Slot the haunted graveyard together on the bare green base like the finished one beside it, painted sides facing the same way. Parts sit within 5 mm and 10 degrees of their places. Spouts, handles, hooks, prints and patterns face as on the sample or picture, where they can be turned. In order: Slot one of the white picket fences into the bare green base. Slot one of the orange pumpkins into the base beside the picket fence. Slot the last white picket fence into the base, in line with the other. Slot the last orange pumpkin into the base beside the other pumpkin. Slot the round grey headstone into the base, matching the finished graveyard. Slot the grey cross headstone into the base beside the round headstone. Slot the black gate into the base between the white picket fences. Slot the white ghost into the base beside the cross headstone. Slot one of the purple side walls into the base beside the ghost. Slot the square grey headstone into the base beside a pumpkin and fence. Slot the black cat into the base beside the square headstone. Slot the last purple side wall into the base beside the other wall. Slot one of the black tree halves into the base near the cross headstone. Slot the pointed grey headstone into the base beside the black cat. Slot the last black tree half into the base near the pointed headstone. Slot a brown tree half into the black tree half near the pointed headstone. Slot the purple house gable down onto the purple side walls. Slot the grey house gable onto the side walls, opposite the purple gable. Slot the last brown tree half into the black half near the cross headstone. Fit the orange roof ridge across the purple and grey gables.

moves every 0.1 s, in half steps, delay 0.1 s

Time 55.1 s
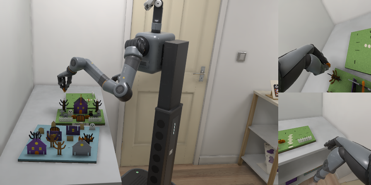C518 R470671789483585451414510549096t517487622i529606623m506607625r482607621e571590835 L398646687496600502589505455000t517461623i524448625m506448624r486458557e494625627

L531522596499470501500
L538524595500470500500
L540526593501470501500
L540526593501470501500
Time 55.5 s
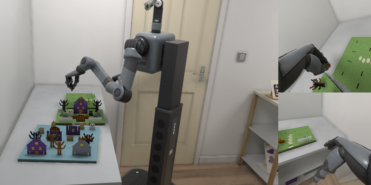C518 R470671789482585451413510549096t517487622i529606623m506607625r482607621e571590835 L405651709495600501597505477000t517461623i524448625m506448624r486458557e493633642

L540526593500470500500
L541528595500470500500
L541530595500470500500e489510571
L540534593500470500500e462500552
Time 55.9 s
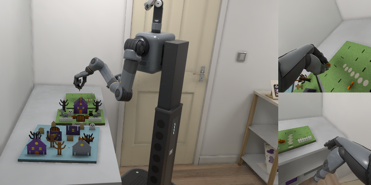C518 R470671789482585451413510549096t517487622i529606623m506607625r482607621e571590835 L414657729494600500600506500000t517461623i524448625m506448624r486458557e494639659

L537542588501474501500e446494542
L533550581501478501500t506472487m500512494e443490540
L526556562500484500500e459490533
L518558544e483494525
